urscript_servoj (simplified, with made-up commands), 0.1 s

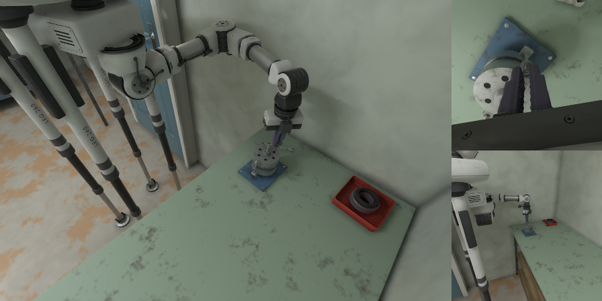R joints -72 96 89 110 84 89 -160, 690 132 116, 1 1 -100, 86 52 1, 9. Torso joints 624. Base. Camera 751 -406 624, -29 61 -74, 90 44 1
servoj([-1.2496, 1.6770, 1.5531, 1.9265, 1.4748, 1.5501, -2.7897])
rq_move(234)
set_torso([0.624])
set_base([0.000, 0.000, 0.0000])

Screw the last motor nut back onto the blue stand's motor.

servoj([-1.2490, 1.6736, 1.5580, 1.9261, 1.4791, 1.5465, -2.7894])
rq_move(240)
set_base([0.000, 0.000, -0.0003])
